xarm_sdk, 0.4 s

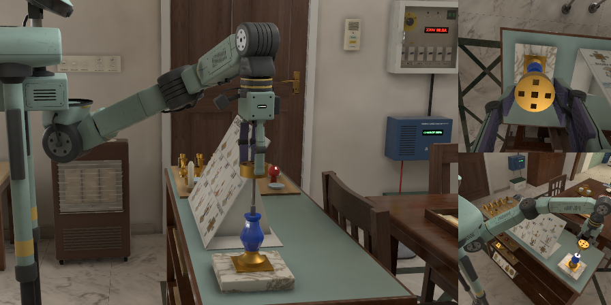R 581 -512 252, 0 0 -100, 4 100 0, 57. Base. Camera 204 -1595 515, 28 94 -21, 96 -28 2
arm.set_servo_cartesian([581.2, -511.9, 252.0, 179.9, 0.2, 177.9])
arm.set_gripper_position(403)
base.move(0.0, 0.0, 0.0)

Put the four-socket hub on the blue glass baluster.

arm.set_servo_cartesian([581.2, -512.2, 243.5, 179.9, 0.2, 177.9])
arm.set_gripper_position(338)
base.move(-0.1, 0.2, 0.0)
